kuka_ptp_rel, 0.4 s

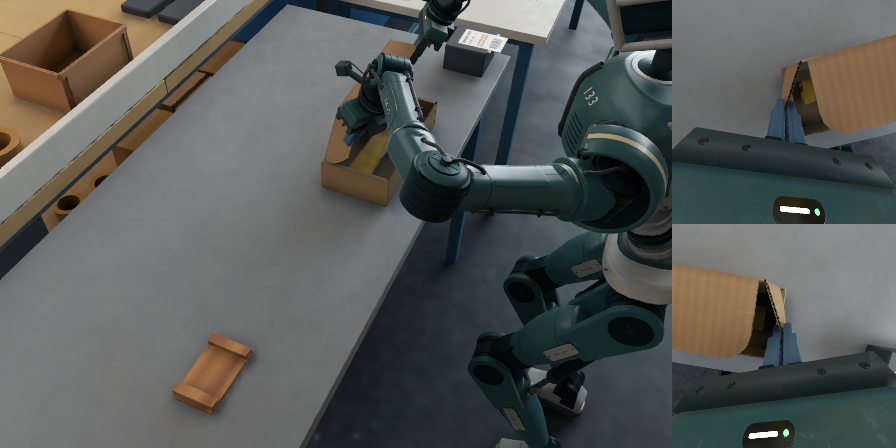R joints 106 41 -97 101 -96 75 36, 542 -152 172, 40 9 -91, 41 -91 9, 2. L joints 112 46 -104 105 87 -71 35, 530 180 175, 41 -8 -91, -40 -91 -10, 2. Torso joints 361. Base. Camera 41 1148 1046, 33 -61 -72, -88 -47 -1

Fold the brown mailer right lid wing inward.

R: PTP_REL {A1 0.43, A2 -2.35, A3 -1.49, A4 4.98, A5 -6.85, A6 1.07, A7 25.32}
R: GRIP(0.0)
L: PTP_REL {A1 -0.19, A2 -2.38, A3 -0.58, A4 5.16, A5 -7.84, A6 -1.45, A7 25.86}
L: GRIP(0.0)
